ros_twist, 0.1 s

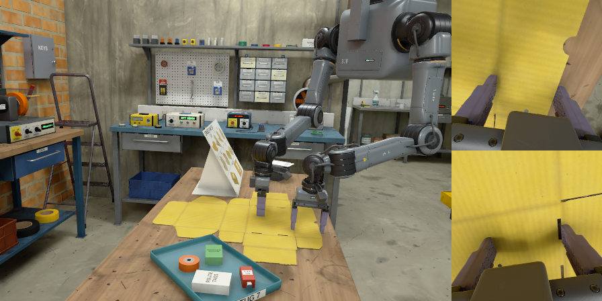R 462 -8 15, 1 0 -100, -48 -87 0, 94. L 399 192 14, 4 -2 -100, -87 48 -5, 81. Base. Camera 1067 1103 482, -37 -91 -20, -93 38 3

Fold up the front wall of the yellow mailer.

right_twist: {linear: {x: 0.000, y: 0.000, z: 0.000}, angular: {x: 0.00, y: 0.00, z: 0.00}}
right_gripper: {position: 0.094}
left_twist: {linear: {x: 0.008, y: -0.007, z: 0.016}, angular: {x: 0.00, y: 0.00, z: 0.00}}
left_gripper: {position: 0.080}
cmd_vel: {linear: {x: 0.000, y: 0.000}, angular: {z: 0.00}}
